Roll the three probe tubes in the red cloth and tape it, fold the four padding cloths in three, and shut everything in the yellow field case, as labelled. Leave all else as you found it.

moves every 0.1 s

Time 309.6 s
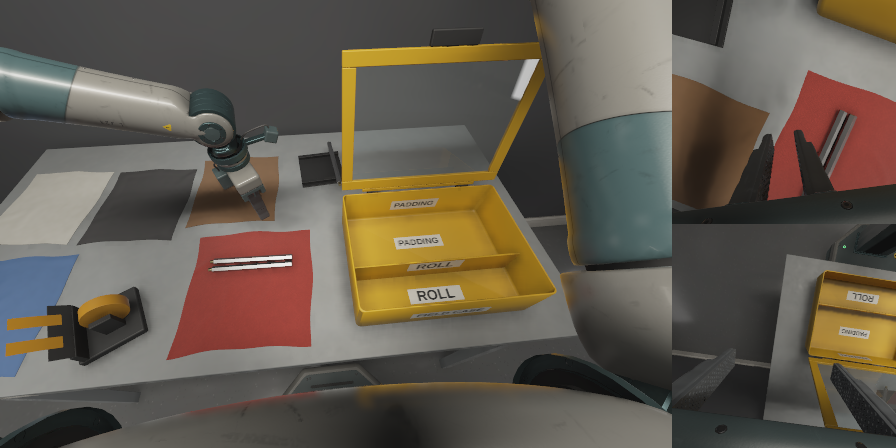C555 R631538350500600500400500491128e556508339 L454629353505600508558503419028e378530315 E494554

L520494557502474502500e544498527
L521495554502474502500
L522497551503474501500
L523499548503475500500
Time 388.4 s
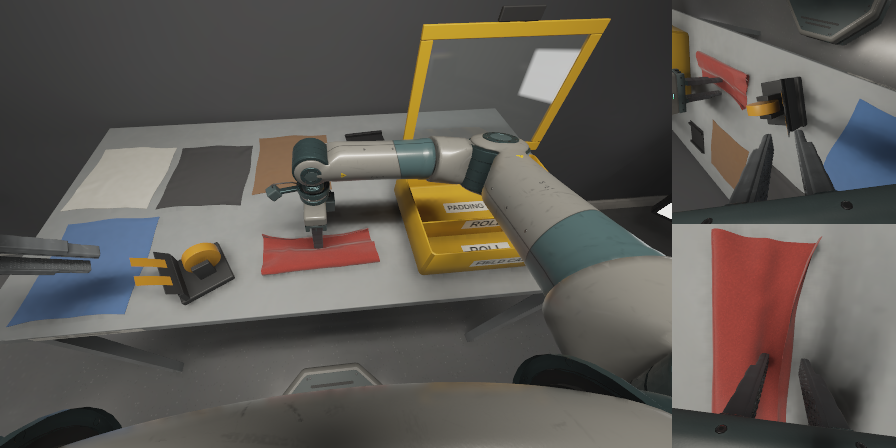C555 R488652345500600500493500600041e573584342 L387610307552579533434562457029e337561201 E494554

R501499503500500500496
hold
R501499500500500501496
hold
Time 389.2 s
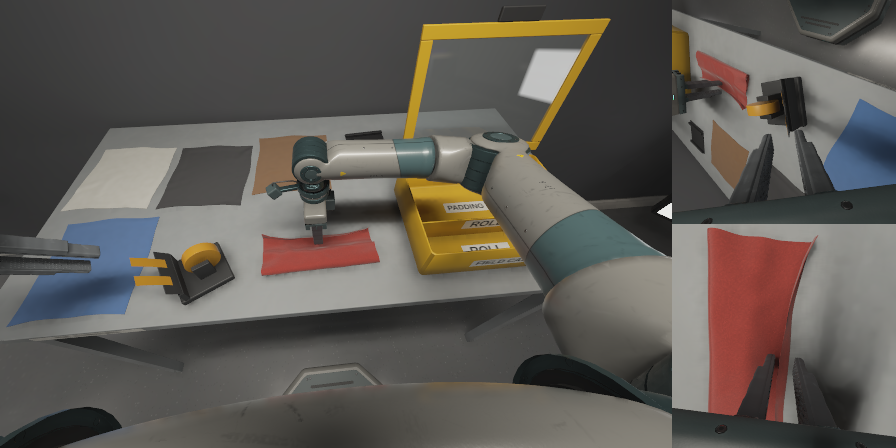C555 R488652346500600499493501600025e573584342 L387610307552579533434562457029e337561201 E494554

R501499499501500500496
hold
R501499499500500500496
R501499499
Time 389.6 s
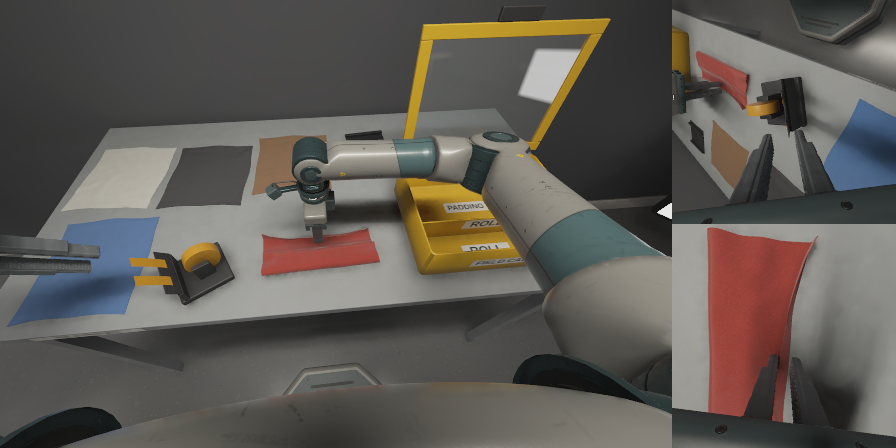C555 R488652346500600500493500600017e573583342 L387610307552579533434562457029e337561201 E494554

R501499499500500500496
hold
R501499499500500500497
hold
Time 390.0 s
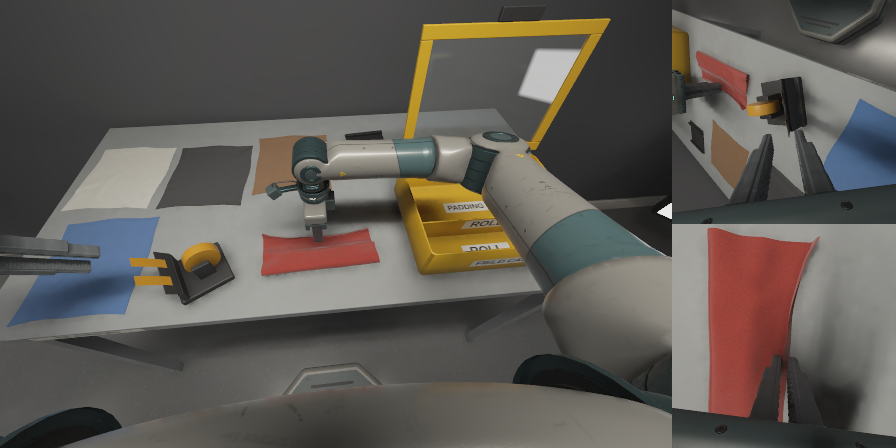C555 R488652346500600500493500600009e573583342 L387610307552579533434562457029e337561201 E494554

R501499499500500500497
hold
R501500499500500500497
hold
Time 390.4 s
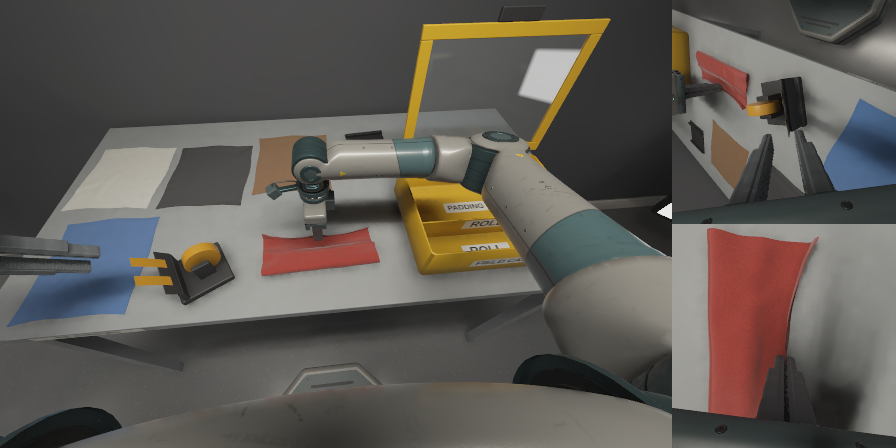C555 R488652346500600500493500600002e573583342 L387610307552579533434562457029e337561201 E494554

R501498500
R501496500499500500500
R501493500498500500500
R501490500496500500506
R501487501495500500500
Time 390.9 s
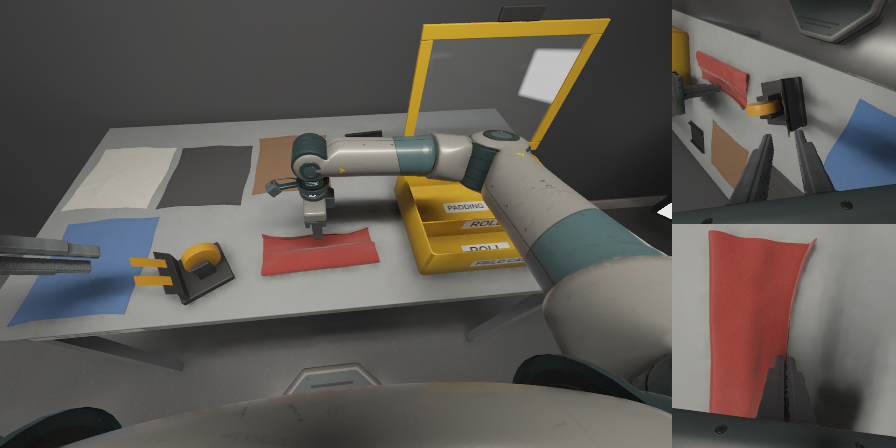C555 R488651346500600498493502600002e573583342 L387610307552579533434562457029e337561201 E494554

R501484501493500500500
R501483502493500499500
R500483503492500499500
R500483504492500499500
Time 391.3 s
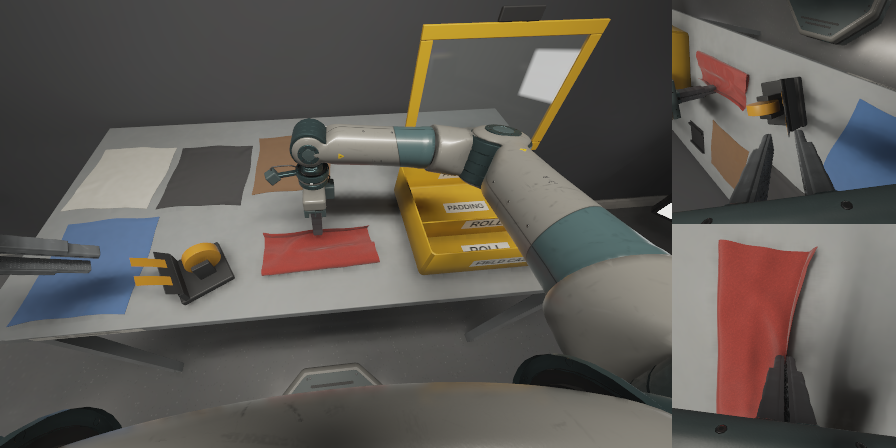C555 R488646347501600490493510599002e572580343 L387610307552579533434562457029e337561201 E494554

R500484505492500500500
R500486505493500500500
R500487507494500500500
R500489509494500500500
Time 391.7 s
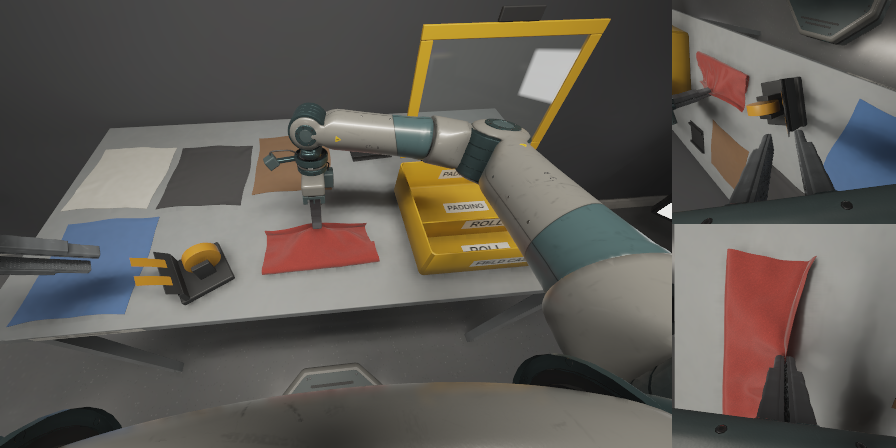C555 R488642348501599483493517598002e570578344 L387610307552579533434562457029e337561201 E494554

R501490511495500499500
R501491513495500499500
R500491514496500500500
R500492514496500500500
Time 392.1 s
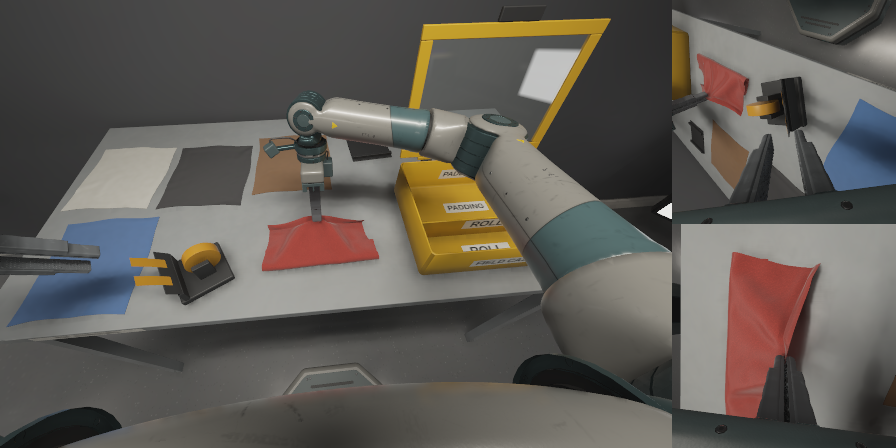C555 R487639353502597477493523597002e568576345 L387610307552579533434562457029e337561201 E494554

R500493514496500500500
R500494514496500500500
R500494515496500500500
R500494515497500500500
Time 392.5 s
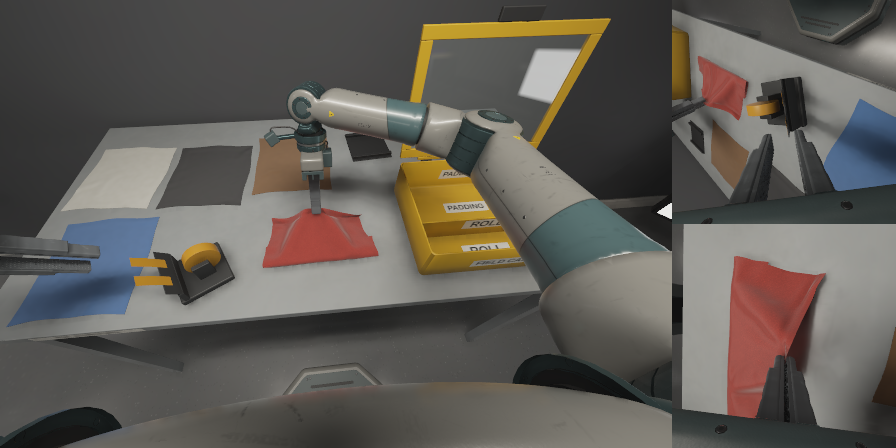C555 R487637357502596473493527596002e565575345 L387610307552579533434562457029e337561200 E494554

R500495515497500499500
R500495514497500499500
R500496514497500499500
R500496514
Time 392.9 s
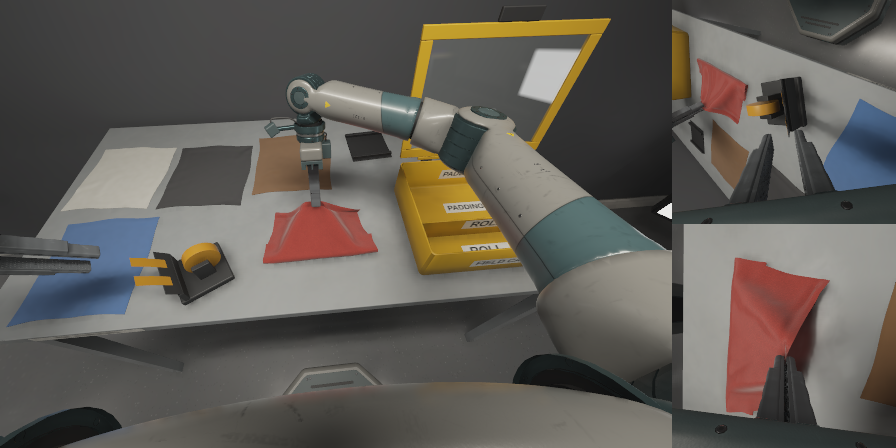C555 R487636361503595469493531595002e562573346 L387610307552579533434562457029e337561200 E494554

R500497512498500500500
R501497509
R501498506
R501499503499500500500
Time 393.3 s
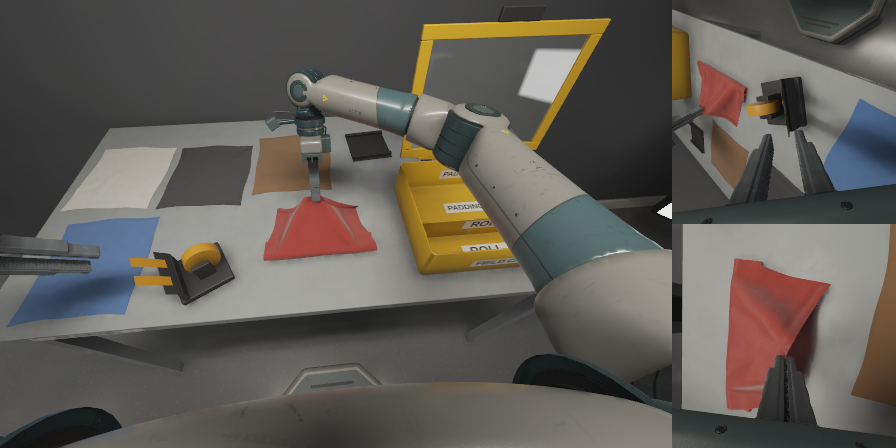C555 R487635366503594467493533594002e559572346 L387610307552579533434562457029e337561200 E494554

hold
hold
hold
R501499499
hold
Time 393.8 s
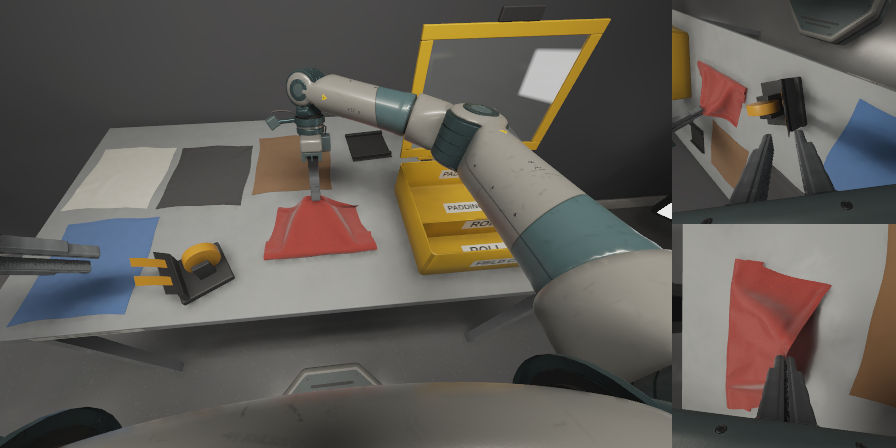C555 R487635366503594466493534594002e558572346 L387610307552579533434562457029e337561200 E494554

R501500499
R501502500499500500500
R501506501497500500500
R501510503494500500500
R501515504492500500500
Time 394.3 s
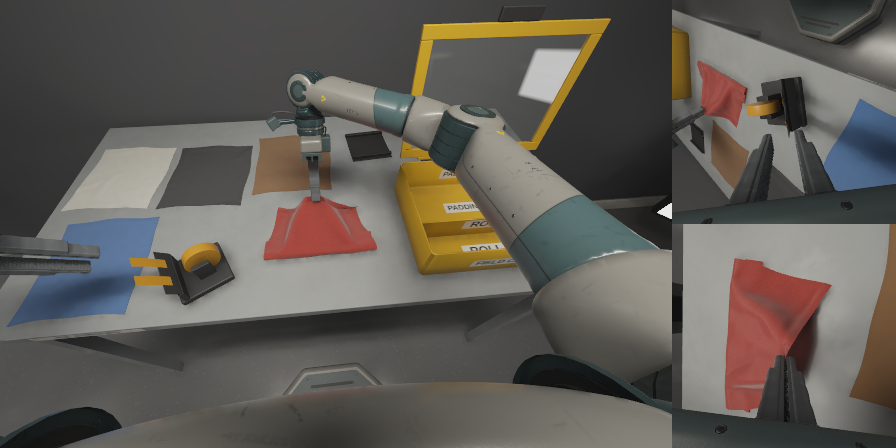C555 R487637367503593463493537593002e557573346 L387610307552579533434562457029e337561200 E494554

R500518504491500499500
R501520504491500499500
R500521503491500499500
R501521502492500499500
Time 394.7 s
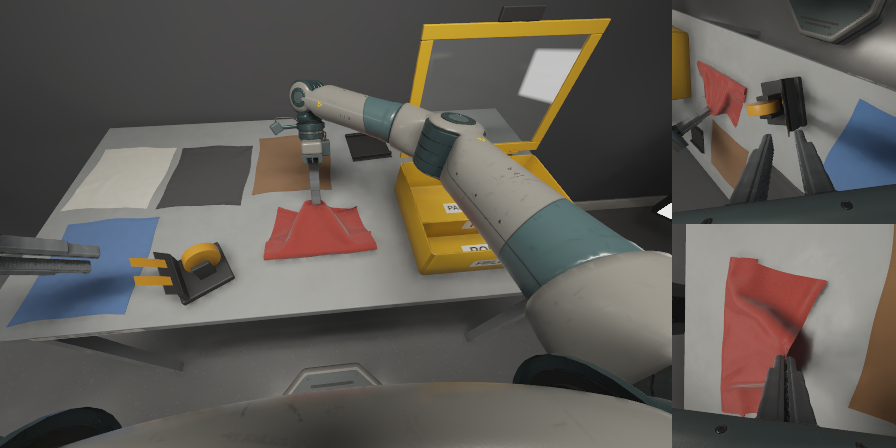C555 R486642368504589455494545589002e549576345 L387610307552579533434562457029e337561200 E494554

R501520501492500499500
R501517500494500499500
R501512500495500499510
R501507498
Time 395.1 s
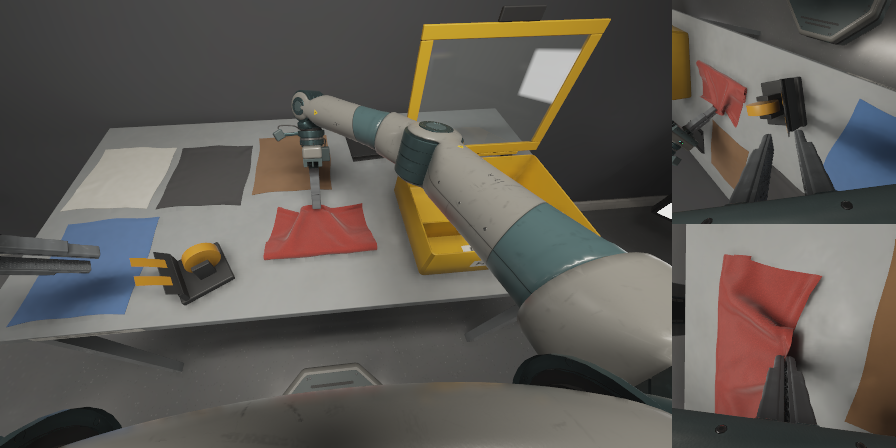C555 R486649369504585447494553584007e541579343 L387610307552579533434562457029e337561200 E494554

R502501495499500500517
R502497493
R503495492
R502495492
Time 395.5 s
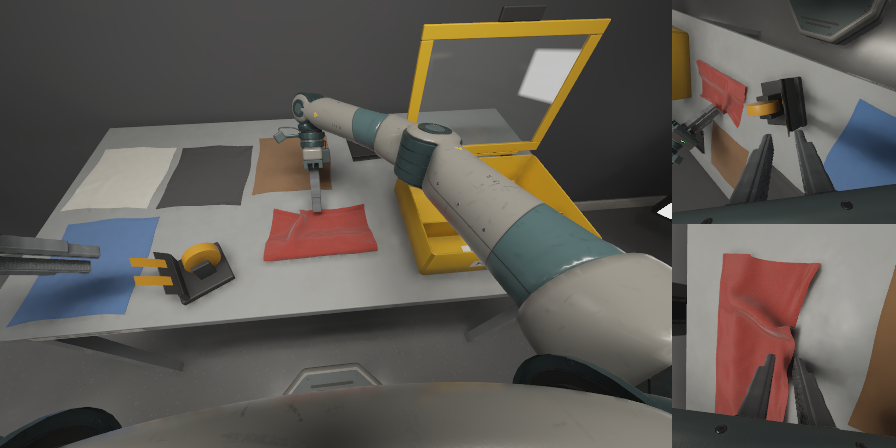C555 R487649368505584446494554584024e542580343 L387610307552579533434562457029e337561200 E494554

hold
hold
hold
hold
R501495502
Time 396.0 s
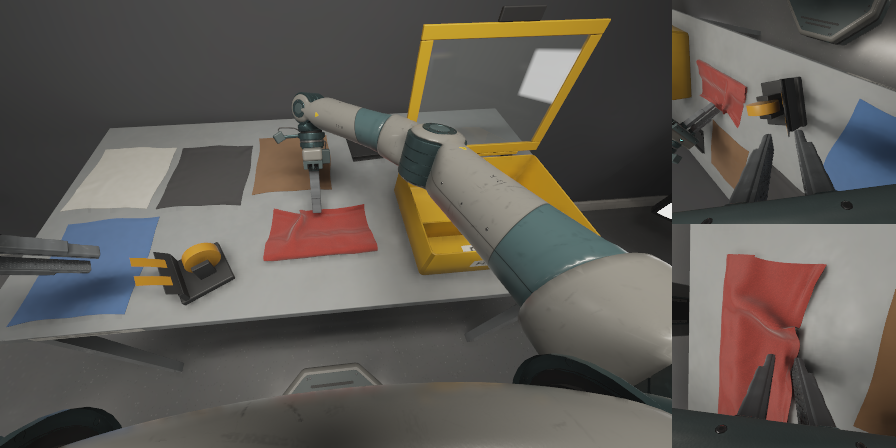C555 R487649366504584446495554584024e544580343 L387610307552579533434562457029e337561200 E494554

R500491506500500500503
R500485511
R499480512502500500510
R500479506507499501500e510483506
